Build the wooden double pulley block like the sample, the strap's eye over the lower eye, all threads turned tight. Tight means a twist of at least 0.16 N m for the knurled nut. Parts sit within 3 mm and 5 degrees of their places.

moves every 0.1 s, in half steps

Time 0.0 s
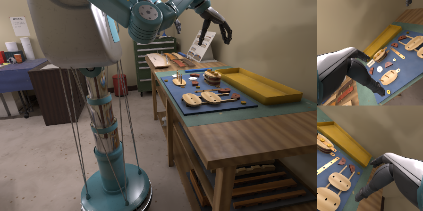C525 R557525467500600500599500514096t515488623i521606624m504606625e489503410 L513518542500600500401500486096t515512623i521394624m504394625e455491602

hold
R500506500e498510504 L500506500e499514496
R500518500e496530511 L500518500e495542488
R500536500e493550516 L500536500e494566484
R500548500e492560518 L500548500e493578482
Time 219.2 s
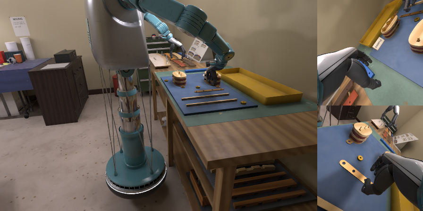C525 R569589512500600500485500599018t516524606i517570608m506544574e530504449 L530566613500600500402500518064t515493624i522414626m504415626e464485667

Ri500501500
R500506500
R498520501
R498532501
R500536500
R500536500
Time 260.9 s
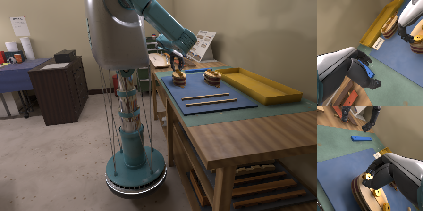C525 R526578568501600499587500549023t515527624i521564625m504566625e528526487 L530566613500600500402500518064t515493624i522414626m504415626e464485667

Ri500505500
hold
Ri500503501
R502486499500498500500
R502460499
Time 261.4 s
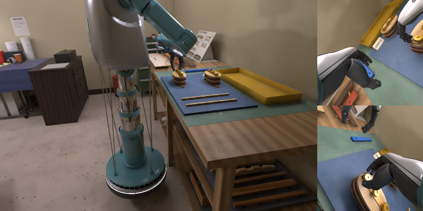C525 R526576568501600499587500550030t515524624i521570626m504569625e528526486 L530566613500600500402500518064t515493624i522414626m504415626e464485667

R503442485500480500500e528464474
R505442459500448500500e538436425
R509460437500422500500e535418384
R511482427501410502500e520410370
R510496426500408503500e507408386
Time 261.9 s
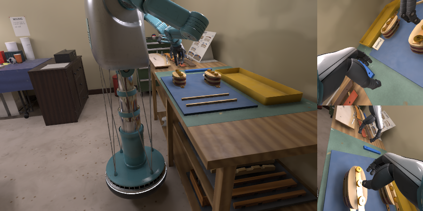C525 R528566555501600500545500589030t515524624i521570626m504569625e536510466 L530566612500600500402500518064t515493624i522414626m504415626e464485667

R508502430500412503500e501408412
R509504437501418502500
R510508447501430502500
R510510460501448502500
R509508479501474502500
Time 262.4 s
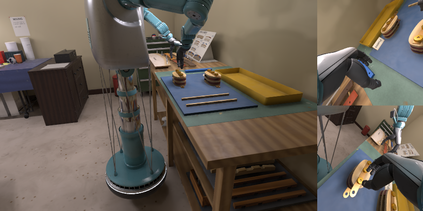C525 R530567541500600501485499599030t515524624i521570626m504569625e537490452 L530566613500600500402500518064t515493624i522414626m504415626e464485667

hold
hold
R500500500
Rt500498500i499503500m501499499
R500500500500498500500t500489502i498513502m501488491
Rt500476502i496525501m501478475
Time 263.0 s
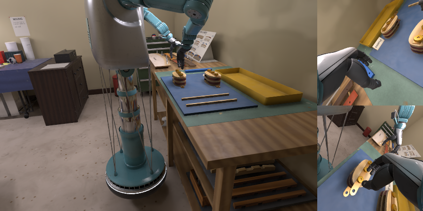C525 R530567541500600501484499599032t515523624i521572626m504568625e537489452 L530566613500600500402500518064t515493624i522414626m504415626e464485667

Rt500470499i495527498m501479461
Rt501475497i496522496m501487464
Rm501496476
Rt500493498m501498492
Rm500500494
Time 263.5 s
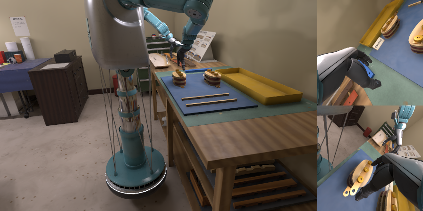C525 R530567541500600501483499599070t515489624i516605624m506544578e537489452 L530566613500600500402500518064t515493624i522414626m504415626e464485667

Rt500504501i500499500m500500497 Lt500501500i499499500m500498500
R500500500500484500500t500511501i499494501 L498498483488496505500t500506500i499493500m500493500
R500500500499460498500t500512501i499489501 L497498460469486510500t501512500i500488500m500487500
R502502499499440498500t500512500i500485501 L493498443455478512500t501513500i500488500m500487500
R500500500500428500500t500511500i500486501 L492496436448476510500
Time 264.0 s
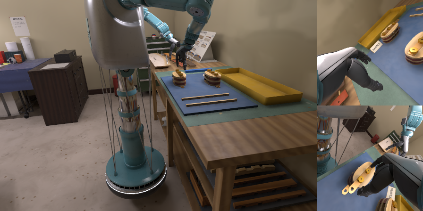C525 R530568540500600500459500591053t515501624i515594625m506544575e540487456 L529566605495598481400497509086t515503625i521402626m504403626e464487666

R498498501501420502500t500512500i500487500 L490496430444474508500
R497500503500416500500t500514500i500488500 L487500427440474507500
R498502501500414500500t500513500i500489500 L487508427437474504500
R501500502500414500500t500510500i500488500e521506574 L490516430436476502500
R500500500500414500500t500508500i500495500 L492534438435480498500
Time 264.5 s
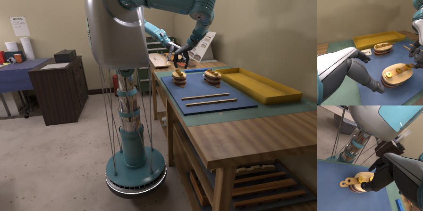C525 R530568541499600501411499545027t515518625i515576626m506544575e544491471 L527566585500577436401492490093t516507624i521400626m504399626e456505664

R500500500499414498500t500502500i500495500 L494556450435484495500
R500502500499414498500t500503500i500497500e511498580 L495574460441490495500
R500502500500414500500t500502499i500495499 L499582464452496496500
R500504500500414500500t501510498i501488498m500500497 L501574465468498496500
R500504500500414500500t500502500i500497500m500500499e499496567 L505556459483498499500
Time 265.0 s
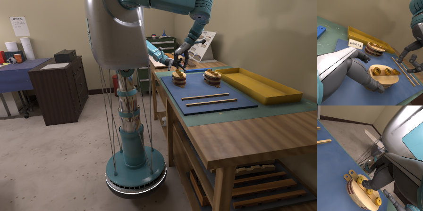C525 R530568541499600500406499467017t515524624i515569625m506543574e547491491 L526581572508536407402488487093t516507624i521400626m504399626e449528650

R500504500499416498500t500506499i500494499m500500498 L504542455494500500500
R500504500500416497500t499496501i499506501m500500502 L504536455
R500506500500414500500e495488549 L503530461
R498506501500414500500 L503520466
R498510501500424500500 L502512477
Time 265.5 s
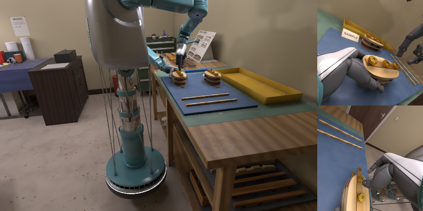C525 R530569541500600500465500406016t515525624i515568625m506543574e545489505 L527591560508531405402487487093t516507624i521400626m504399626e452536639

R498516501500442500500 L502504490
R500516500500464500500
R500508500500484500500
hold
R500500500
hold
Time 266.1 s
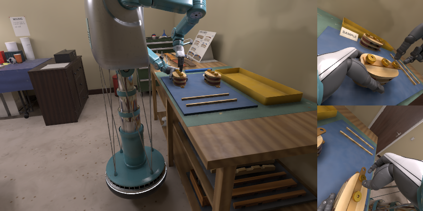C525 R530572541499600500494500400016t515524624i515569626m506543575e544489508 L527592559509531405402487487093t516507624i521400626m504399626e452536637

R500504500 Lt500495500i500504500m500505500
R500510500 Lt500489500i500510500m500510500
R500512500 Lt499489500i500510500m500511500
R500514500 Lt499499500i500499500m500499500
R500514500502498499500 Lt500491501i500502501m500502500
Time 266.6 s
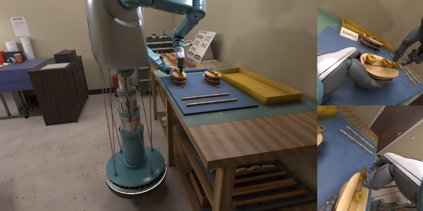C525 R530574541499600500494500400016t515524624i515569626m506543575e544491509 L528592559509531405402487487077t515499625i521408626m504406626e452536637

R500514500 Lt501474500i500514501m500508499
R502514499 Lt502458494i499527498m500516498
R502514499
R500510500e498500507 Lt503461493i499526498
R500504500 Lm500515499
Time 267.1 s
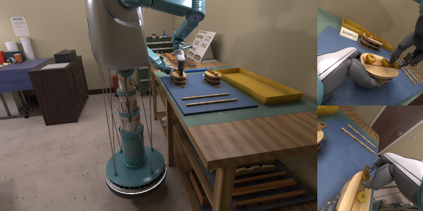C525 R530578541500600500495500400016t515524624i515569626m506543575e543492509 L527592559508531405402487487072t515495625i520410626m504407625e452536638

Li501521499m500516499
Lt502464495i501517500m500515499
Lt502468496i501513500m499514499
Lt501483500i501507500m500507500
Lt500499500i500501500m500500501
Lt500501500i499500500m500499500
Lt500501500i500499500m500498500
Lt500501500i500498500m500498499
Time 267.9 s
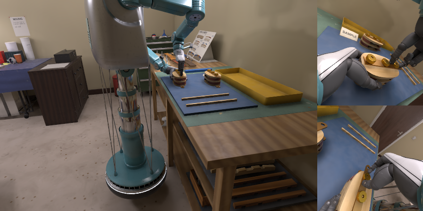C525 R530578541500600500495500400016t515524624i515569626m506543575e543492510 L528592559508531405402487487075t514498625i519412626m505406625e452536637

Lt500501500i501498500m500497500
L500498500t501501500i501498500m500498500
L500496500t501501500m500501500
L498496501
Li500500501
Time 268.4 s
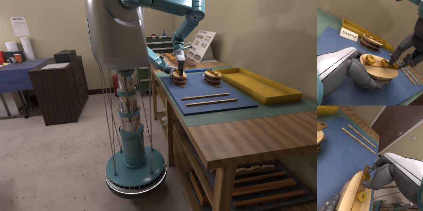C525 R530578541500600500495500400016t515524624i515569626m506543575e543492510 L528591559509531405402488487079t515500625i520408626m505404625e452536638

hold
hold
Li500501500
L500502500500500497500t500503500i500496499m500498500
L500502500501500492500i501495499
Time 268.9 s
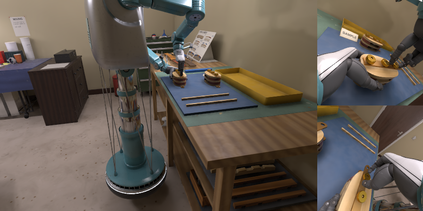C525 R530578541500600500495500400016t515524624i515569626m506543575e543492510 L528591559509531405401489487082t515502625i520406626m505404625e452536638

L499502498501500492500t500503500i501495499
L500502500500500494500
L501500502i501499500
hold
hold
Lt500496500i500505500m499505500
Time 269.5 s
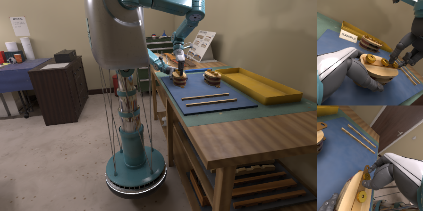C525 R530578541500600500495500400016t515524624i515569626m506543575e543492510 L527591559510531405401493487086t515504625i521403626m505403625e451537637

Lt500490500i500510500
Li500504500m500505500
Lt500497499i500504499m500505500
Lt500495500i500504500m500503500
Lt501478500i499515500m500508500
Lt502463497i499524499m500512499
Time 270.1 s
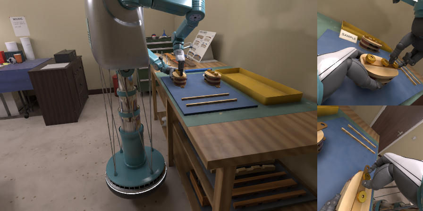C525 R530578541500600500495500400016t515524624i515569626m506543575e543492510 L528591559510531405401493487072t515496625i521410625m504409625e451537637

Lt502466497i499522499
Lt502467496i500523499m500513499
Lt502469497m500511499
Lt503471497i500522499m499507499
Lt503474498i499519500
Lt503475498i499518499m498505499
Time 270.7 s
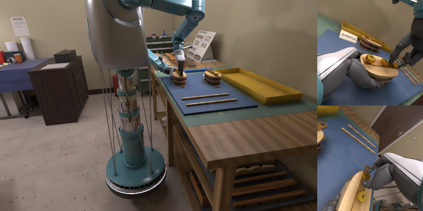C525 R530578541500600500495500400016t515524624i515569626m506543575e543492510 L527591559510531405401493487070t515496625i521409625m505412625e451537637

Rt500506500i500494500 Lt503477499i500518500m498505500
hold
Ri500494500 Lt503478499
Rt500501500i500496500
Rt501504499i501495499m500500499
Rt501509497i501492497m500500497 Lt503477498
Rt501512497i502490497
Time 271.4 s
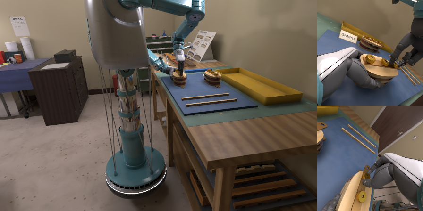C525 R530578541500600500495500400010t515528625i515563626m506543574e543492510 L528591559510531405401493487070t515496625i521409625m505412625e450537637

Rm500500497
R501500502500514500500i502490497m500500497
R500500503500538500500m500500497 Lt503480500i500515500m498504500
R503500503500566500500i501489497m500500497 Lt503482500i500514500
R503500503500592500500 Lt504483500i500513500m498503500
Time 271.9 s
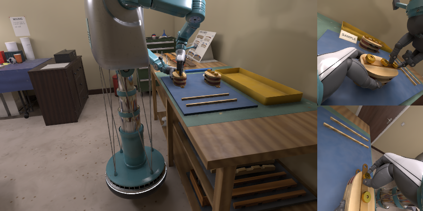C525 R530578541500600500460500408009t514530624i516564626m506544568e544494507 L528591559510531406401493487070t515496625i521409625m505412625e450537637

R501500502500606500500m500500497e507514449 Li500514500
R503500500500612500500 Lt504479499i500516500m498504500
R503500500500612500500t502510498m500500497e506508427
R502500499500612500500 Lt503478499i500517500
R502502499502612499500m500501497 Lt503479499i500516500
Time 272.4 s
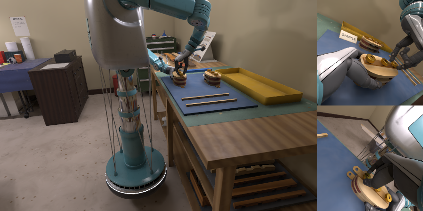C525 R530578541500600499401500486009t514530624i515564626m506544565e545497490 L528591559510531406401494487070t516496625i521409625m505412625e450537637

R500502497503612500500e492498399
R500502497501610502500 Lt503480500
R500502497500610500500
R500502497500604500500
R500502497502592499500e482482433 Lt503478499i500517500
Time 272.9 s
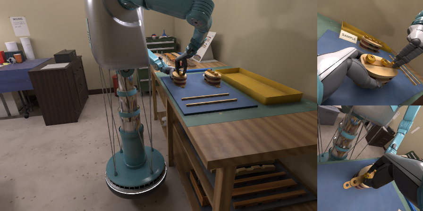C525 R530578541500600499434500575009t514530624i515564626m506545563e541496465 L528591559511531406401494487070t516496625i521409625m505412625e450537637

R500502497502580499500 Lt503474498i500519499m498506499
R497502497502574499500e482492457 Lt503473497i500520499
R496502498500570500500e468524454
R493502498500566500500e454552450
R496502498500570500500t503509497e444566453 Lt504476499i500517500m498505500
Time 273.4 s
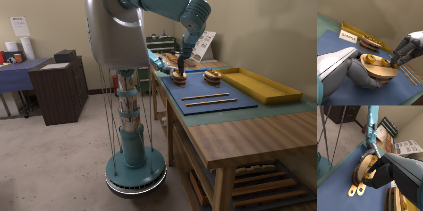C525 R530578541499600499495501600009t514530624i515564626m506545563e534499453 L528591559511531405401494487070t516496625i522410625m505412625e450538637

R496502498499578498500 Lt504479499i500515500m497504500
R496502498500586497500 Lt503481500i500514500m497503500
R497502500500598497500 Lt503483500i500513500
R497502500500608497500
R498500501500612497500e458588549 Lt503479499i500515500m498504500
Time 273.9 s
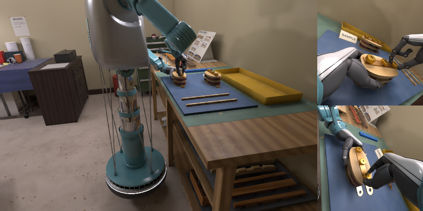C525 R530578541499600500573501568009t515530624i515564626m506545563e521518450 L528591559511531405401494487071t516496625i522410625m505412625e450537637

R497500503500612497500 Lt504477499i500517500
R498500501499596498500
R498500501499574498500
R498500501499544498500
R498500501499518498500
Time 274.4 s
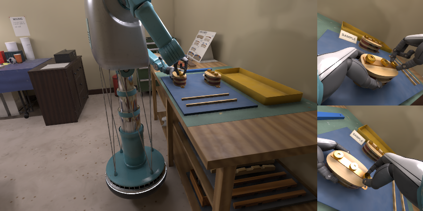C525 R530578541500600500600500508009t516529624i515564626m506545563e512535465 L527591559510531405401494487070t516496625i522409625m505412625e450537637

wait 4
R500500503
hold
hold
Rt501508498i501490497
Rt500503499i500496499
Rt500499500i500501500
Ri500501500
Rt500498500i500502500
Ri500502500
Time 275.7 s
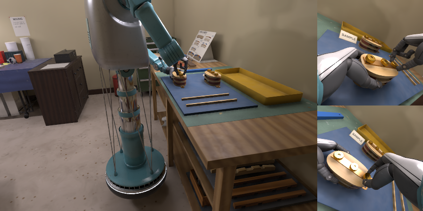C525 R530578541500600500600500508013t515527624i515566626m506545563e512535466 L528591559510531405401494487070t516496625i522409625m505412625e450537637

Rt500496500i500504500
R500500500t500498500i500504500m500500502
Ri500502500m500499506
hold
R500500500500498500500m500500506
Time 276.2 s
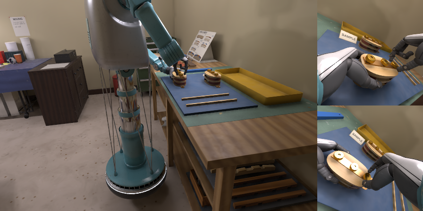C525 R530578541500600500600500508016t515525624i515570626m506544567e512535466 L528591559510531405401494487070t516496625i522409625m505412625e450537637

R499498498500480500500m500501504e516482481
R499494498500454500500t500499500m500501503
R499492498500426500500m500500502
R497492497501402502500m500500502
R497496497500390503500
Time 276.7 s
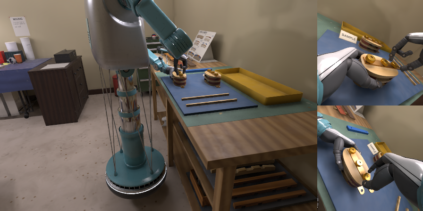C525 R529577541500600500577500564017t515524624i515570626m507544572e518524454 L527591559510531405401494487070t516496625i522409625m505412625e450537637

R500498497500388503500m500500502e544408449
R502498499501396502500
R504498499503404500500
R503500500501410502500
R504500502501418502500e556434531
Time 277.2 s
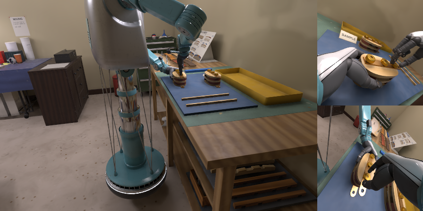C525 R529577540500600499498501600017t515524624i515570626m507544574e529504449 L528591559510531405401494487070t516496625i522409625m505412625e450537637

R506498500501424502500
R507500499500424500500
R504500502500420500500
R500498503501414502500
R500498503501406502500
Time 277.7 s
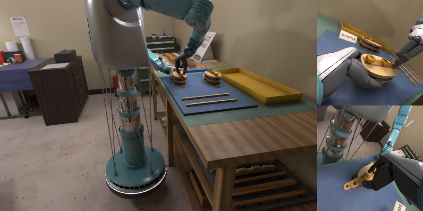C525 R530576540500600500431500572017t515524624i515570626m507544574e539497460 L528591559510531405401494487070t516496625i522409625m505412625e450537637

R500500503500396500500e526510586
R501500504500388500500
R501500504500386500500
R500500503500388500500e515498603
R501500502499388498500
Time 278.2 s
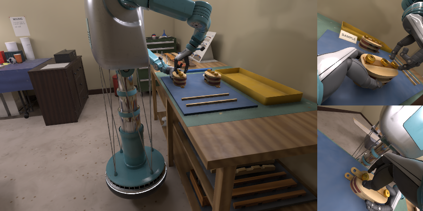C525 R530576541499600501402500480017t515524624i515570626m507544574e544499485 L528591559510531405401494487070t516496625i522409625m505412625e450537636

R501500502499388498500
R500502503499388498500e498488581
R498504501500388497500
R497506500500388497500
R497508497500402500500e495486544
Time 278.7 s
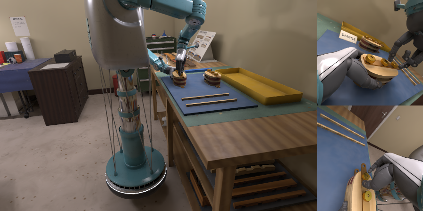C525 R530577541500600500467500406017t515524624i515570626m507544574e544497504 L527591559510531405401494487070t516496625i522409625m505412625e450537637

R500508497500424500500
R502506499500454500500
hold
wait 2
R500500500500500500500
Rt500503500i500494499
